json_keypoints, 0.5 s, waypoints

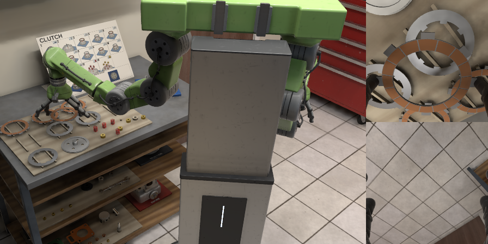R 349 -296 86, 0 0 -100, 0 100 0, 126, tips 18 -74 147, 18 74 147, -18 74 147, -18 -74 147. L 267 641 76, 0 1 -100, -7 100 1, 126, tips 18 98 131, 18 -104 128, -18 -66 146, -18 66 146. Base. Camera -1082 102 976, 83 3 -55, 6 -100 3
{"right": {"points": [349.5, -296.0, 205.5, 349.2, -369.3, 85.7, 349.3, -223.2, 85.4], "thumb": [18.4, -73.8, 146.7], "index": [18.4, 73.6, 146.7], "middle": [-18.4, 73.6, 146.7], "ring": [-18.4, -73.6, 146.7]}, "left": {"points": [267.1, 640.1, 196.4, 261.2, 713.8, 77.0, 271.9, 568.1, 75.9], "thumb": [18.4, 98.2, 130.9], "index": [18.4, -104.1, 127.7], "middle": [-18.4, -65.8, 145.8], "ring": [-18.4, 66.4, 145.7]}, "base": [0.0, 0.0, 0.000]}

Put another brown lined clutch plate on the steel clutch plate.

{"right": {"points": [349.5, -296.2, 205.5, 349.3, -369.1, 85.5, 349.3, -223.0, 85.6]}, "left": {"points": [360.3, 556.6, 208.2, 351.2, 629.1, 88.2, 369.7, 484.2, 88.1], "thumb": [18.4, 98.3, 130.9], "index": [18.4, -104.9, 126.0], "middle": [-18.4, -51.1, 148.5], "ring": [-18.4, 51.6, 148.5]}}
